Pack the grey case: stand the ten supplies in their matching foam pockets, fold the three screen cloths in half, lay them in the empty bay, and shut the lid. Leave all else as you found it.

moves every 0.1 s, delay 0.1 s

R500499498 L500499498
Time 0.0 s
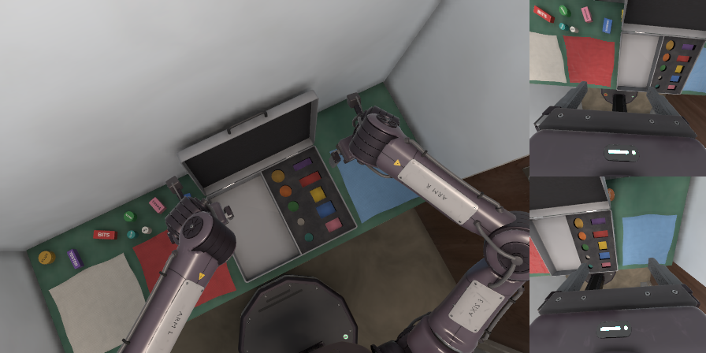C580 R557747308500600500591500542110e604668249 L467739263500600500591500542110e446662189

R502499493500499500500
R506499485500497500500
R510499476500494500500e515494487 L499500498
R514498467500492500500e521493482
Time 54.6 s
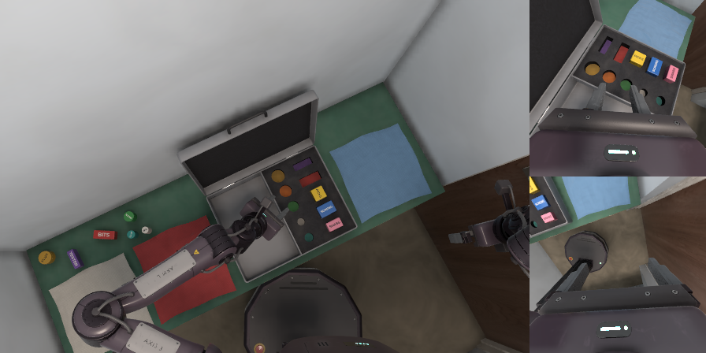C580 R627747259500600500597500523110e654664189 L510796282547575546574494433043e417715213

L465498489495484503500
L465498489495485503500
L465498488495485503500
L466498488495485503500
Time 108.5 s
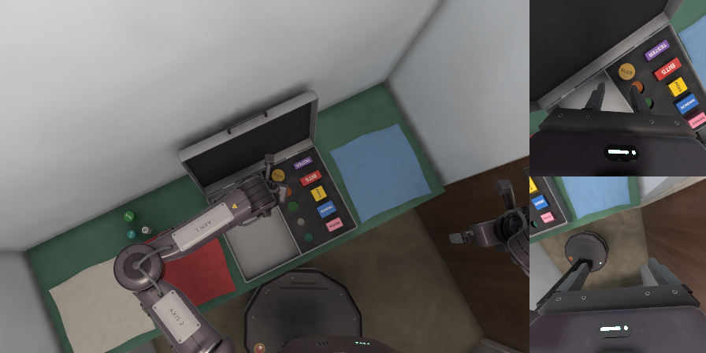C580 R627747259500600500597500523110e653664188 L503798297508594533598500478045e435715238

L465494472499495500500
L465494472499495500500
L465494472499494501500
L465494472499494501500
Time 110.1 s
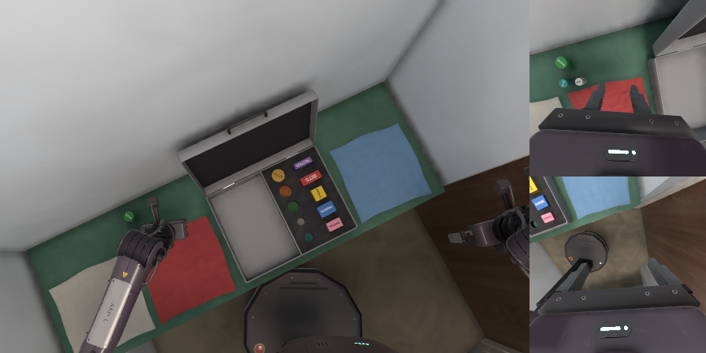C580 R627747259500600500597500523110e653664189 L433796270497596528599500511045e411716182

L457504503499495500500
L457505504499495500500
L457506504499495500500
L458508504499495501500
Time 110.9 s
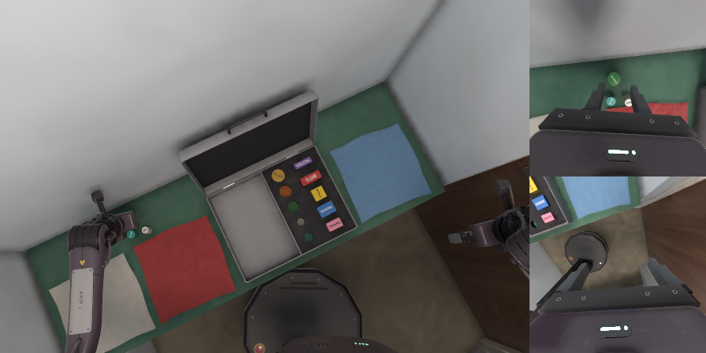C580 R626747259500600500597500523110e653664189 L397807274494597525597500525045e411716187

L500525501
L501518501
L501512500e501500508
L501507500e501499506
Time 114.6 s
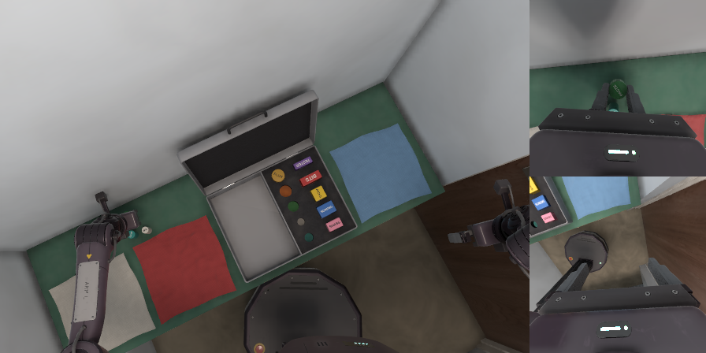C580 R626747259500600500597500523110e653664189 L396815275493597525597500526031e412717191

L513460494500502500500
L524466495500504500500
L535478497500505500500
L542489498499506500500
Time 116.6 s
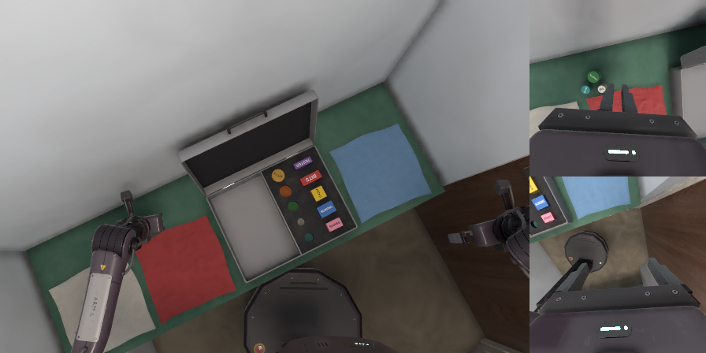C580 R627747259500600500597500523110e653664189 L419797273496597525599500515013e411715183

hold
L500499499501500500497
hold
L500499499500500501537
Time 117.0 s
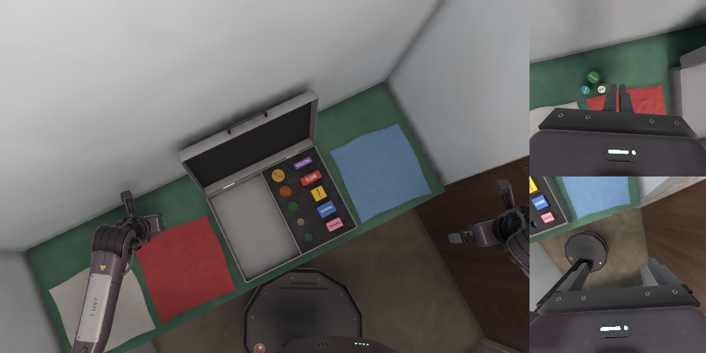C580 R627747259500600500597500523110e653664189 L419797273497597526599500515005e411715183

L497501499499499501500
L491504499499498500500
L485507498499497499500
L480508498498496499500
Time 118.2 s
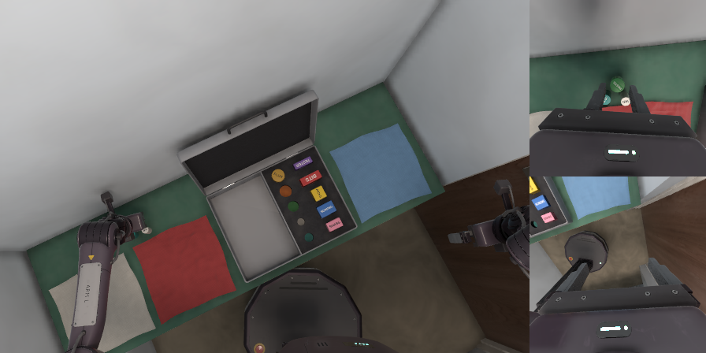C580 R626747259500600500597500523110e653664189 L402812272495598520596500526042e411716189

L501510498
L501510499
L501510499
L501509499
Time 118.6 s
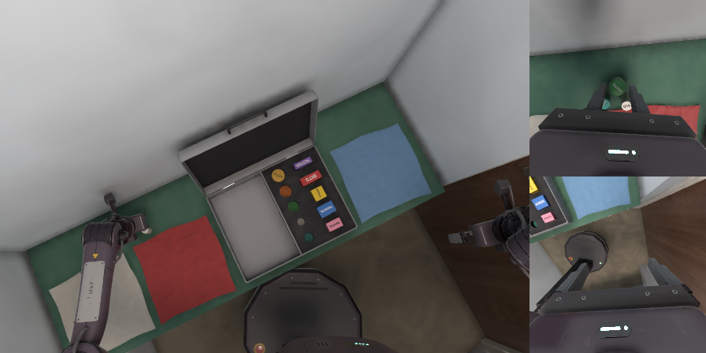C580 R627747259500600500597500523110e653664189 L402818272495598520596500526042e412717191

L501507499
L501506499
L501505499
L501503499
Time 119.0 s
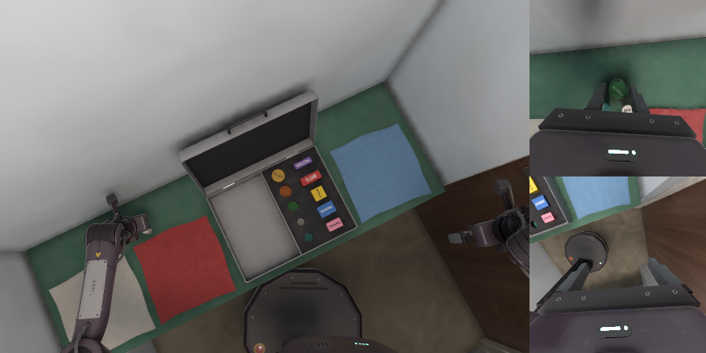C580 R627747259500600500597500523110e653664189 L402821272495598520596500526042e412718192

L500501499
L500500499
L501500499
hold
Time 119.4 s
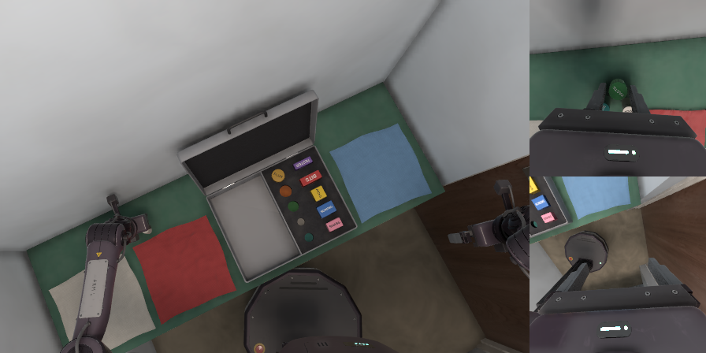C580 R626747259500600500597500523110e653664189 L402822272495598520596500526042e412718193

hold
L501498500500500501495
hold
hold
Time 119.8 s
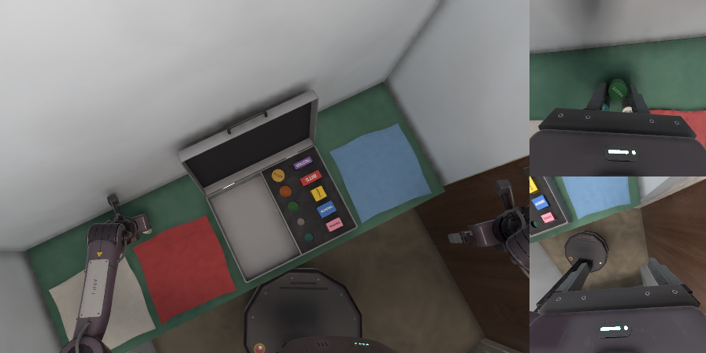C580 R626747259500600500597500523110e653664189 L402822272494598520596501526042e412718193

hold
L500499499500500500495
hold
L501499499500500500495
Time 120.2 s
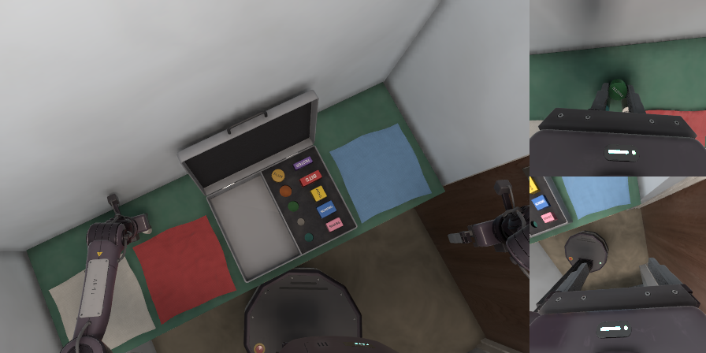C580 R627747259500600500597500523110e653664189 L402822272494598520596501526032e412718193

hold
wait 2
L501498499500500500495
L501496499
L501494499
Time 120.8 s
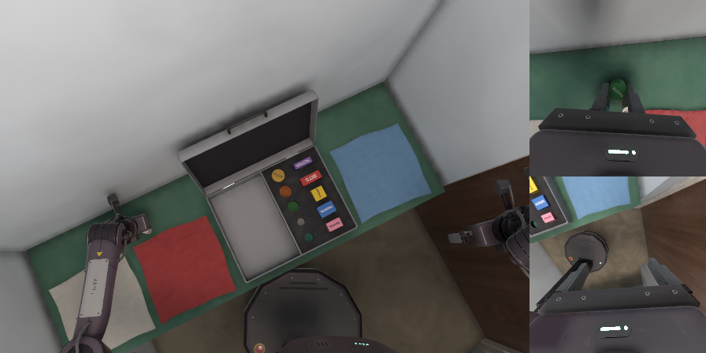C580 R626747259500600500597500523110e653664189 L402822272494598520596501526031e412718193

L501492499
L500492499
L500492499
L501495499
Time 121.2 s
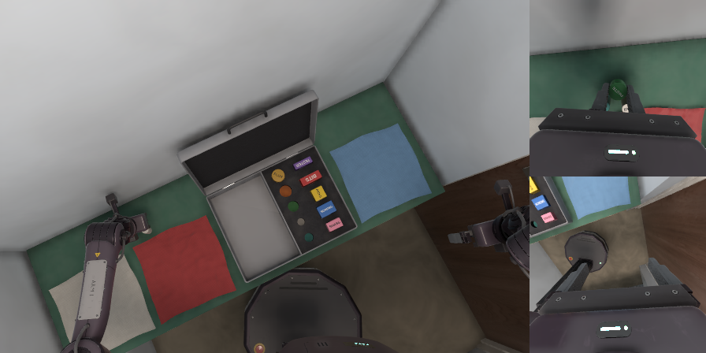C580 R627747259500600500597500523110e653664189 L402819272494598520596501526031e412717192

hold
hold
L501495499
L501490499
L501485499
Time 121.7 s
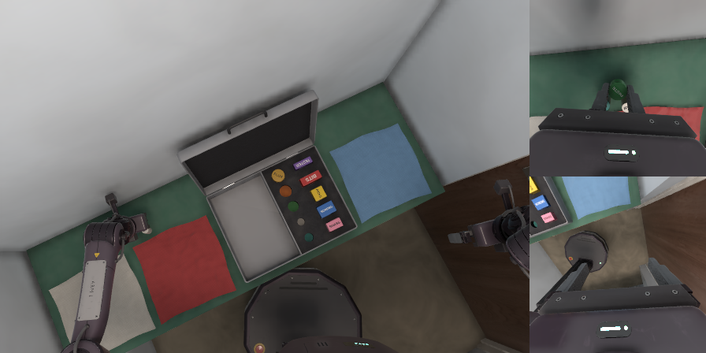C580 R626747259500600500597500523110e653664189 L402818272494598520596501526031e412717191

L501481499
L501475499
L503470499
L511470499500502500500
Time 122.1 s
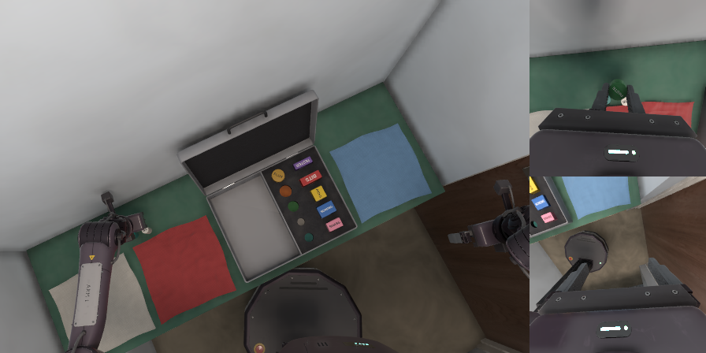C580 R626747259500600500597500523110e653664189 L402810272494598520596501526031e411716189

L520476499500504500500
L527485499500505500500
L532493499500505500500
L534497499500505500500
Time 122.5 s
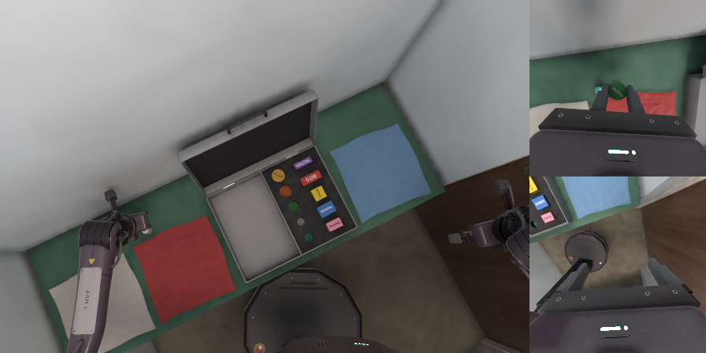C580 R627747259500600500597500523110e653664189 L410800272495598520598501521031e411715186

L534499498500506499500
L534499498500506499500
L534499498500506500500
L534499499500506500500
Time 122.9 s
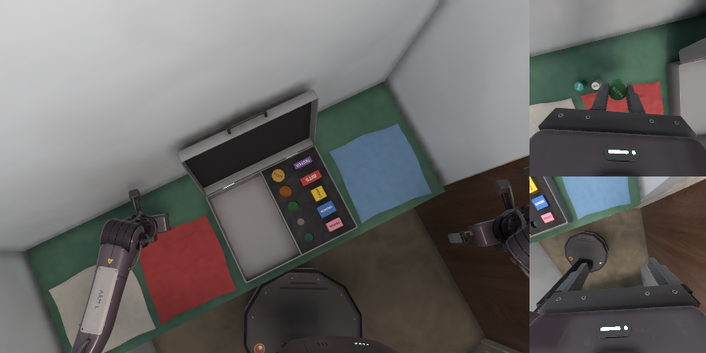C580 R627747259500600500597500523110e653664189 L425800272497598521599500513031e411715187

L534499499500506499500
L533498499500505499500
L533498499500505500500
L534499498500506500500
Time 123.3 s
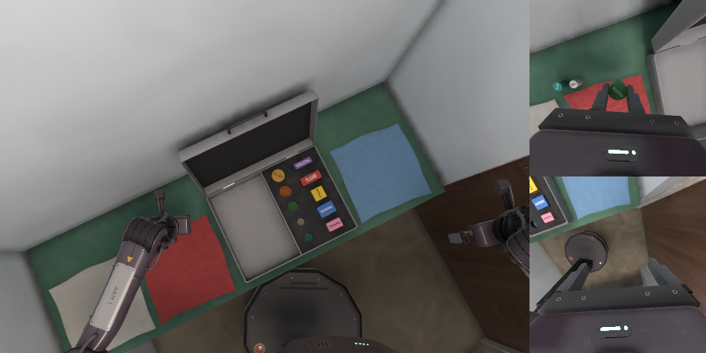C580 R627747259500600500597500523110e653664189 L439799271499598521600500504031e412716191

L534499498500506500500
L533499499500506500500e502500519
L533499500500506500500e503499521
L533498501501505499500e505500522
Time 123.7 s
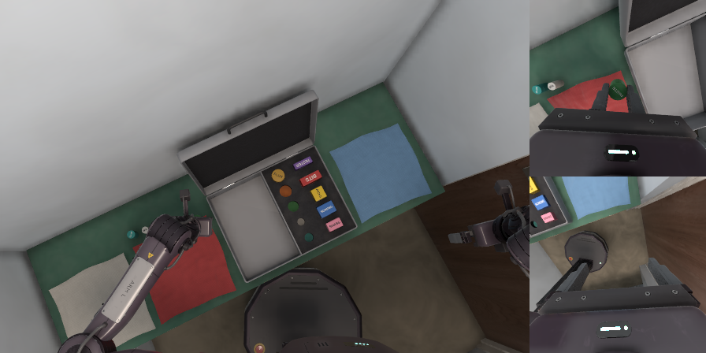C580 R627747259500600500597500523110e654664189 L454799271501598520600500495031e413716198

L534498502500505499500
L533497504500506500500
L533497505500506500500
L532498505500505500500
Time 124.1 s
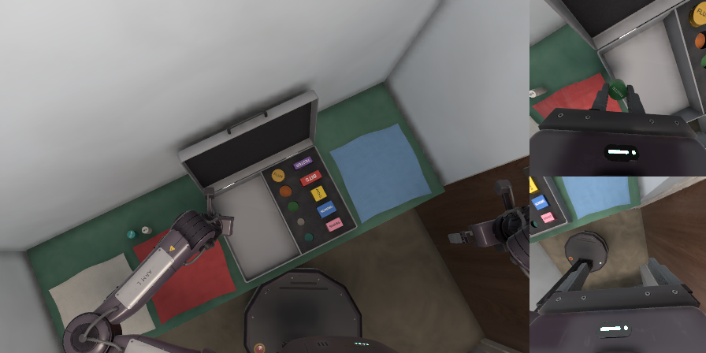C580 R627747259500600500597500523110e653664189 L469799272503598521599500487031e415717208

L532498505500505500500
L532497506500505500500
L532497506501505500500
L533497506501505500500
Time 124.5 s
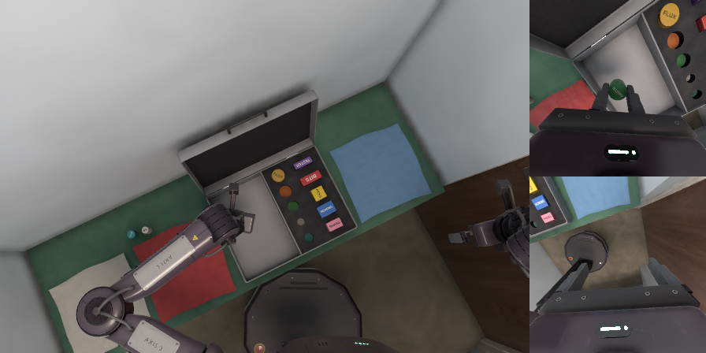C580 R627747259500600500597500523110e653664189 L483798275504598520598500479031e421718220

L533497506500505500500e519495529
L532497506500505500500e521488529
L532497506500505500500e524486528
L532498505500505500500e525488526
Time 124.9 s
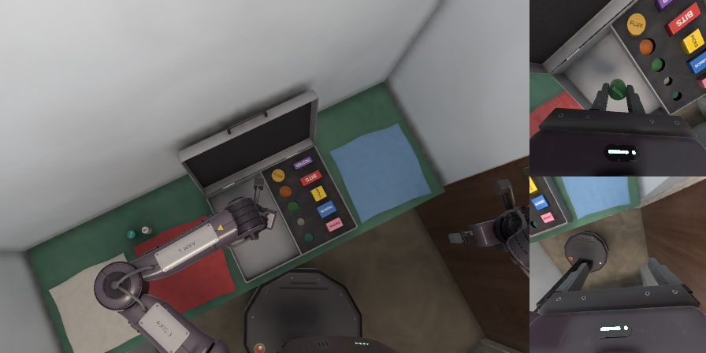C580 R627747259500600500597500523110e653664189 L498797278506598520596500471031e429715232

L532497505500505500500e524493523
L531497505501506500500e526497522
L531499505501506500500
L530503505500505500500
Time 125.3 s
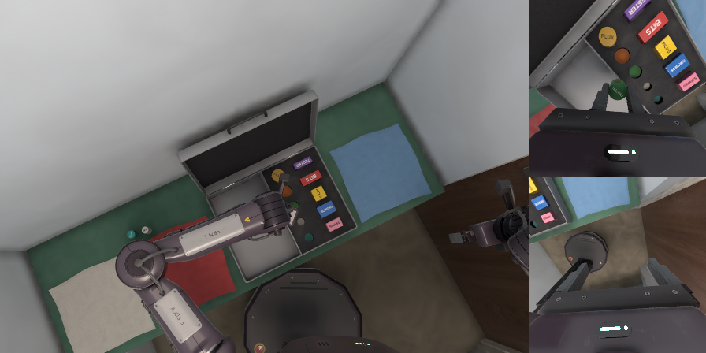C580 R627747259500600500597500523110e654664189 L512796281507598520593501464031e440712243

L527509505500504499500
L517516503
L506520500500501500500
L501518499
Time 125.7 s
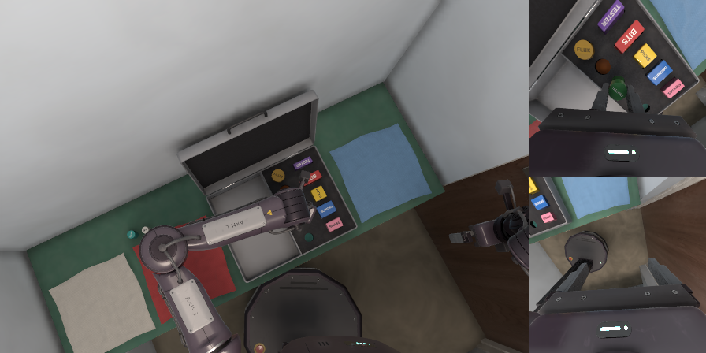C580 R627747259500600500597500523110e654664189 L524801283508598519591500458031e450714249

L499514499
L499509499
L499506499
L499503499
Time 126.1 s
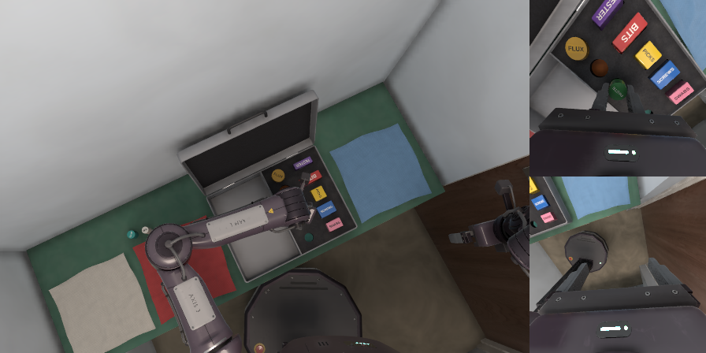C580 R627747259500600500597500523110e654664188 L524807283508598519591501458031e451718249

L499502499
L499502499
hold
L499501499
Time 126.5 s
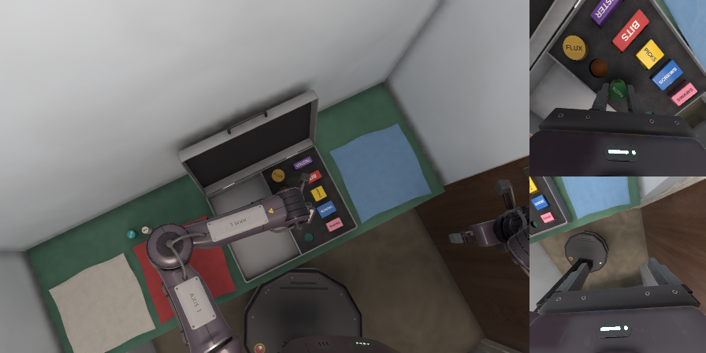C580 R627747259500600500597500523110e654664189 L524809283508598519591501458031e451719249

hold
hold
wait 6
L498500499
hold
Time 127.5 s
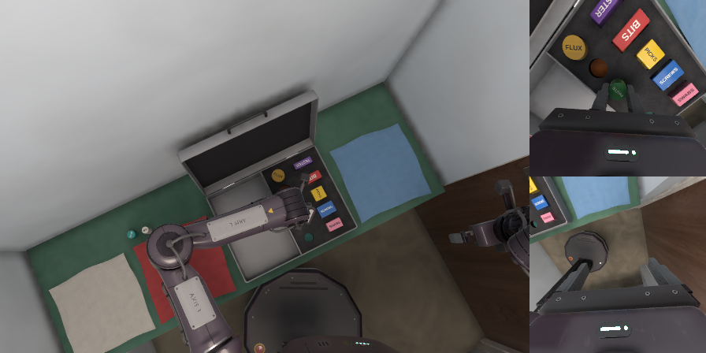C580 R627747259500600500597500523110e654664189 L524810283508598519591501458031e451719249

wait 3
L499500498
L498500498e502496501
L498501498e502496501
L499500499e500502500
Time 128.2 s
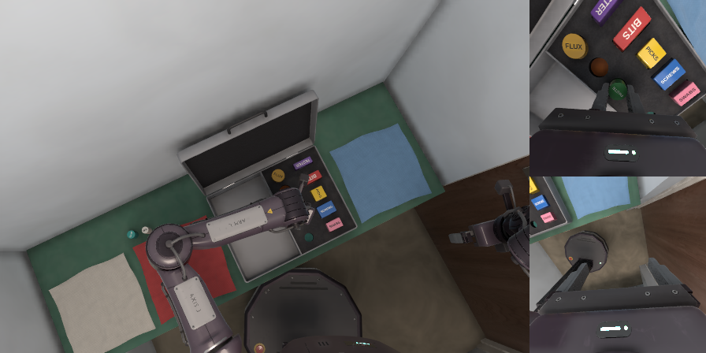C580 R627747259500600500597500523110e653664188 L523810283508598519591501458031e451718249

Le500502500
L499501499
hold
L499501499
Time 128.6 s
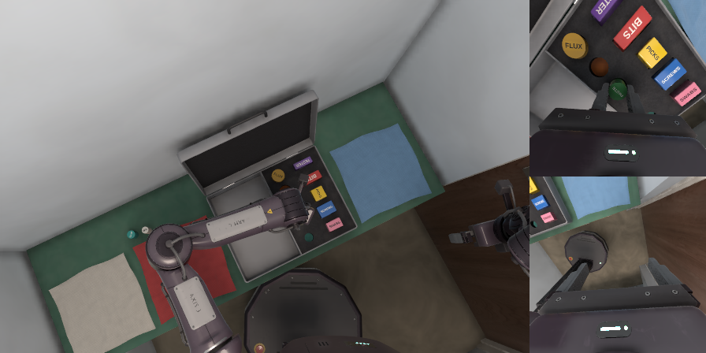C580 R627747259500600500597500523110e654664189 L523810283508598519591501458031e451719249

L499501499
L499502499
L499503499
L499503499
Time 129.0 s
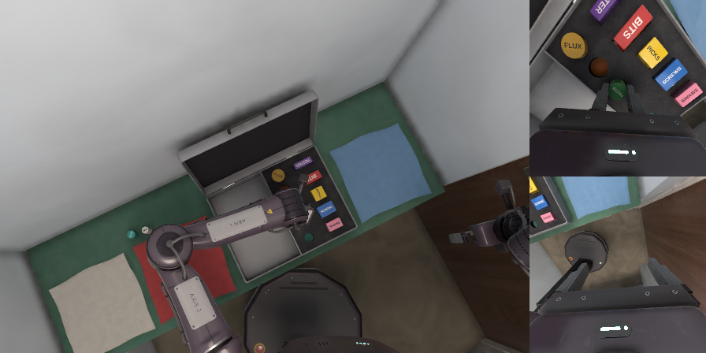C580 R627747259500600500597500523110e654664189 L523811283508598519591501458031e451719249

L499503499
L499503499
L499503499
L499502499
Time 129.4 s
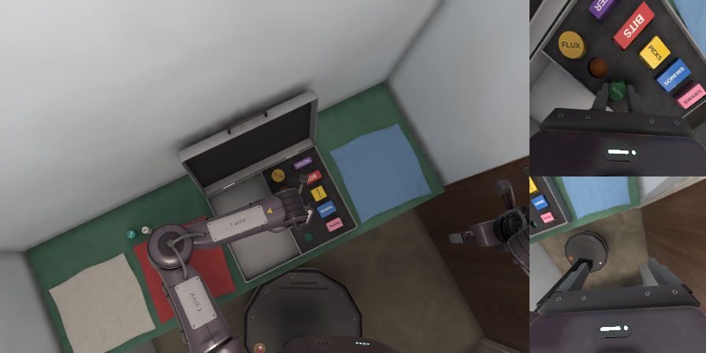C580 R627747259500600500597500523110e654664189 L523813283508598519591501458031e451720249

L499502499
hold
hold
hold
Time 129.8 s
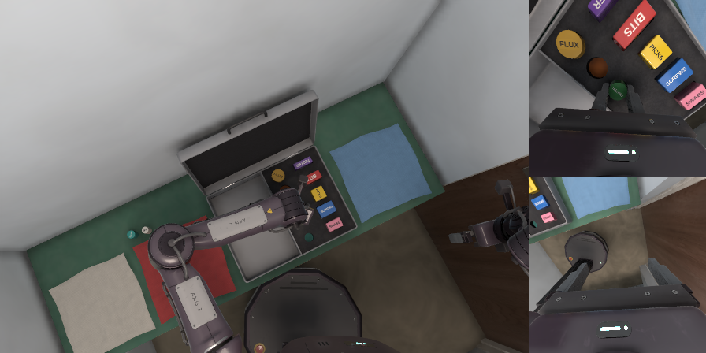C580 R627747259500600500597500523110e654664189 L523814283508598519591501458031e451721249

L499499499500500500510
hold
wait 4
L500500499
hold
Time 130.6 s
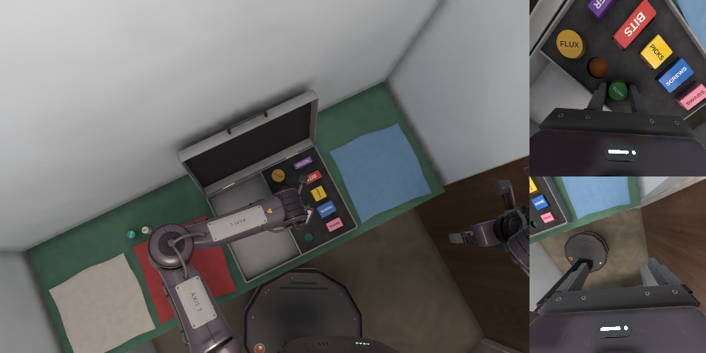C580 R627747259500600500597500523110e654664189 L523814283508598519591501458041e451721249

hold
hold
L498489498
L496477498
L491468497
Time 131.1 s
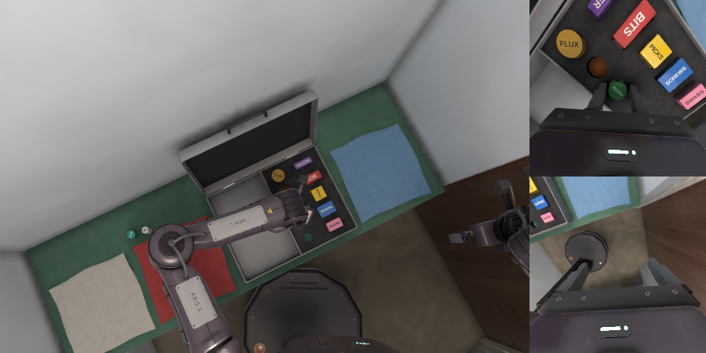C580 R627747259500600500597500523110e654664189 L523813283508598519591501458041e451720249

L484466494500500500497
Re498499503 L473473492500500500497e476485484
L463483490500499500500e471489478
L458491489e468495473
